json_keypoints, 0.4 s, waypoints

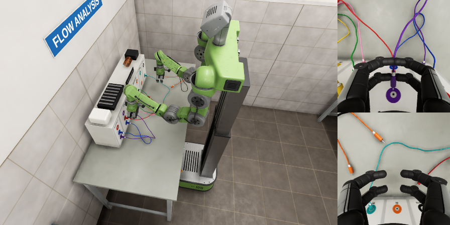R 427 -383 116, 0 1 -100, -2 100 1, 26, tips 18 -21 131, 18 21 131, -18 21 130, -18 -21 130. L 528 88 171, 5 0 -100, -2 100 0, 0, tips 19 5 129, 18 -5 130, -18 -11 128, -18 11 128. Base. Camera 124 901 1284, 11 -62 -78, -98 -18 0
{"right": {"points": [427.5, -383.5, 236.4, 427.9, -405.8, 116.2, 427.1, -359.5, 116.5], "thumb": [18.4, -21.2, 130.9], "index": [18.4, 21.2, 130.6], "middle": [-18.4, 21.0, 130.5], "ring": [-18.4, -21.2, 130.4]}, "left": {"points": [521.8, 88.3, 290.7, 527.5, 98.4, 170.8, 527.8, 78.4, 170.8], "thumb": [18.9, 5.4, 129.2], "index": [18.4, -4.7, 130.4], "middle": [-18.4, -11.1, 128.5], "ring": [-18.4, 10.7, 127.9]}, "base": [0.0, 0.0, 0.000]}

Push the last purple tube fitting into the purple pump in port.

{"right": {"points": [428.1, -383.9, 235.8, 428.7, -406.3, 115.6, 428.0, -359.9, 115.9], "thumb": [18.3, -21.1, 130.9], "index": [18.4, 21.8, 131.0], "middle": [-18.4, 21.1, 131.2], "ring": [-18.4, -21.0, 130.3]}, "left": {"points": [542.9, 89.4, 288.3, 548.7, 99.1, 168.4, 549.1, 79.1, 168.4], "thumb": [18.1, -18.4, 106.5], "index": [18.4, 30.9, 91.4], "middle": [-18.4, 23.9, 95.5], "ring": [-18.4, -24.4, 96.0]}, "base": [0.3, 0.0, 0.000]}
